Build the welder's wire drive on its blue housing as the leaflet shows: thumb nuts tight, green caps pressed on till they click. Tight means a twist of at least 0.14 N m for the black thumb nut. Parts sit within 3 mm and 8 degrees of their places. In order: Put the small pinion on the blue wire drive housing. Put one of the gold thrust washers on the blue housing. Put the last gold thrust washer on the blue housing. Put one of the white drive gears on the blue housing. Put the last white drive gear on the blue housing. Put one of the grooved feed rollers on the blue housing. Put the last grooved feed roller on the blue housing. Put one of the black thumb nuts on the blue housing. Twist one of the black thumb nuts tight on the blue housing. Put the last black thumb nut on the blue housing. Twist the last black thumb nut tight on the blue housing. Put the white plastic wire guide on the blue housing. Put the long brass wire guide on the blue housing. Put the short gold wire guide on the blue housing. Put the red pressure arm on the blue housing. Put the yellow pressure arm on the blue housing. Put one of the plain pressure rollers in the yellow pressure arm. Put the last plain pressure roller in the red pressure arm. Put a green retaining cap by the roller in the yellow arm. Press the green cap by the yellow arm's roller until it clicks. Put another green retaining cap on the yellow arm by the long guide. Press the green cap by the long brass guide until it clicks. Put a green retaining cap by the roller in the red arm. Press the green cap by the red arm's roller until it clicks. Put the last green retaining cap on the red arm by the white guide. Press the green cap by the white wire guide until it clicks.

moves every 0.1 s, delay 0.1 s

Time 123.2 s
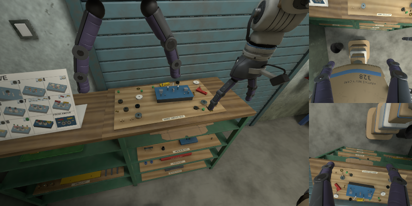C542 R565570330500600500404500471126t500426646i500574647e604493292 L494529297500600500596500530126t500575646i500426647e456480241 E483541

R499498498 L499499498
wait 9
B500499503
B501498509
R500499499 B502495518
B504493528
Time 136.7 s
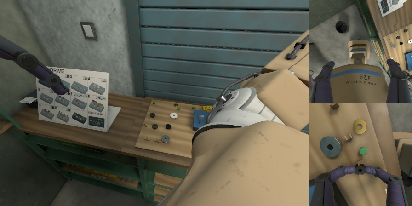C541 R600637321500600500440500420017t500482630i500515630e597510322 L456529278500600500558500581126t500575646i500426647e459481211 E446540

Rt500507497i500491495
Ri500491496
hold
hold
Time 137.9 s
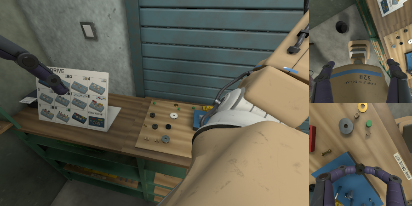C541 R594621340501600499419500441015t500483629i500514630e586497323 L456529278500600500558500581126t500575646i500426647e459481211 E446540

R482483553501526501500
R485490546501521501500
R488500535501514501500
R492509522501508500500
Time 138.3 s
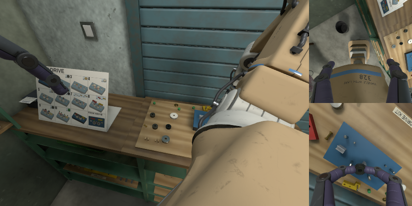C541 R587616361500600499404500472015t500483629i500514630e581497328 L456529278500600500558500581126t500575646i500426647e459481210 E446540

R496512511501504500500
R499511503
R501506499
hold
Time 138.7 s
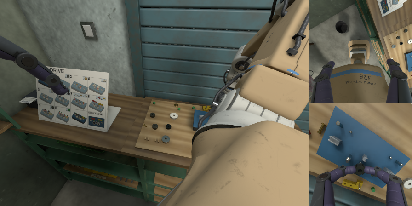C541 R585621366500600500403500477015t500483629i500514630e582502333 L456529278500600500558500581126t500575646i500426647e459480210 E446540

hold
hold
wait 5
R500499498
R499500498
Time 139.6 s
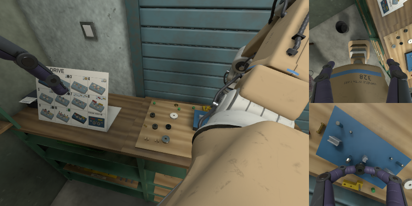C541 R585621366500600500403500477015t500483629i500514630e582503333 L456529278500600500558500581126t500575646i500426647e459481210 E446540

R499502498
R499503498
R500504499
R500504498
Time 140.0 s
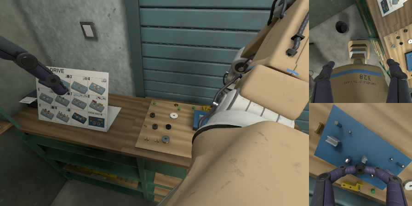C541 R585622366500600500403500477015t500483629i500514630e582503334 L456529278500600500558500581126t500575646i500426647e459481210 E446540

R500504498
R500504498
R500504499
R500504499
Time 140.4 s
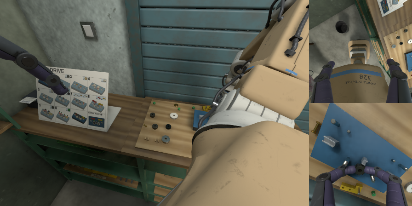C541 R585625366500600500403500477015t500483629i500514630e583505335 L456529278500600500558500581126t500575646i500426647e459481210 E446540

R500505498
R500505498
R500503499
hold
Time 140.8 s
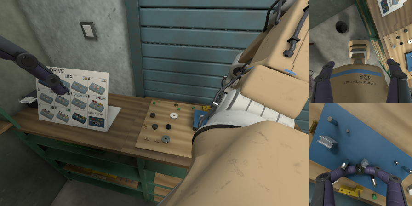C541 R585627366500600500403500477015t500483629i500514630e583507336 L456529278500600500558500581126t500575646i500426647e459481210 E446540

R500498499
hold
hold
hold
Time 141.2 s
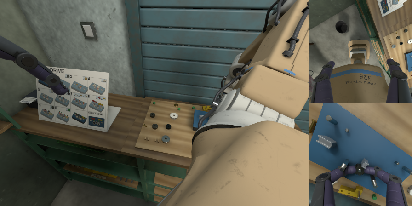C541 R585628366500600500403500477015t500483629i500514630e583508336 L456529278500600500558500581126t500575646i500426647e459481210 E446540

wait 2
Rt500505498i500491496
Rt500502499i500496498
Rt500499500i500501500
Rt500497500i500503500
Rt500496500i500504500
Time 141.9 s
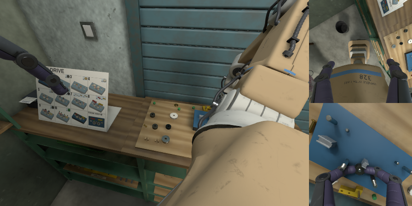C541 R585628366500600500403500477016t500482630i500515630e583508336 L456529278500600500558500581126t500575646i500426647e459481210 E446540

Rt500494500i500507500
Rt500497500
hold
hold
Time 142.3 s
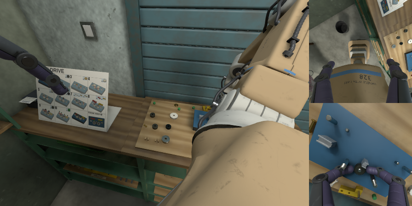C541 R585628366500600500403500477028t500476630i500521630e583508336 L456529278500600500558500581126t500575646i500426647e459481210 E446540

R501497498
R501496498
R500487499
R500476499t500498500i500502500
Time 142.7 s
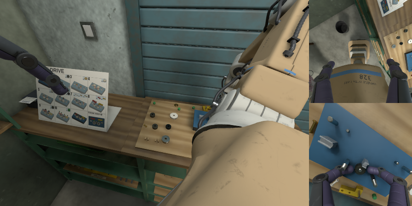C541 R585627365500600500403500477029t500476630i500523630e583507336 L456529278500600500558500581126t500575646i500426647e459481210 E446540

R502470495500499500500i500503500
R505471490500498500500
R513480477500495500500
R522493461500491500500
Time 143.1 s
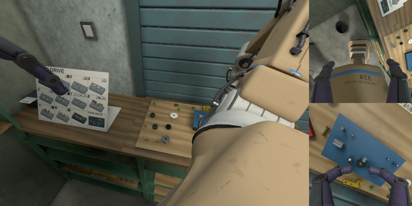C541 R586616363500600500403500475034t500475630i500525630e581499330 L456529278500600500558500581126t500575646i500426647e459480210 E446540

R529503449500487500500
R533507443500484500500
R535510439499481500500
R534512439499480500500e513506489
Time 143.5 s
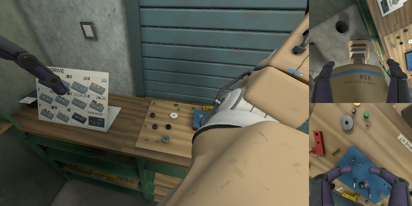C541 R599618342500600501410500457034t500475630i500526630e585495321 L456529278500600500558500581126t500575646i500426647e459481210 E446540

R533512441499481500500e509510502
R532511443500483499500e512513501
R529510451500487499500
R523509458500490500500
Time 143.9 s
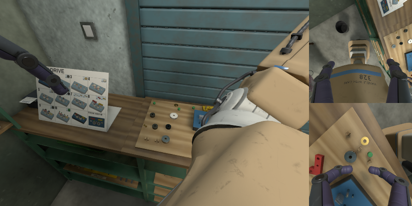C541 R612623319500600500424500435034t500475630i500526630e591499318 L455529278500600500558500581126t500575646i500426647e459481211 E446540

R517507470500493499500
R510505481499496499500e511507487
R505503491
hold
